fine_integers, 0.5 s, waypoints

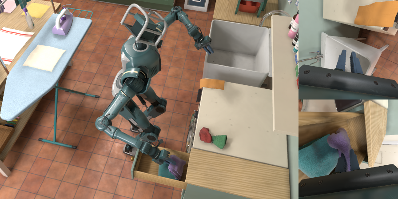R 366 -551 816, 82 0 -58, 58 1 82, 10. L 475 252 1029, 70 -3 -72, -72 2 -70, 14. Base. Camera 399 -1351 2458, -14 60 -79, 97 23 0
36618,-55088,81613,16374,16526,8441,1022,47480,25155,102931,-17442,18093,-7419,1362,0,0,0

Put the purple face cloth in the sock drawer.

35331,-55154,81287,16342,16531,8447,5,47485,25163,102945,-17441,18090,-7420,1362,8,-2,0
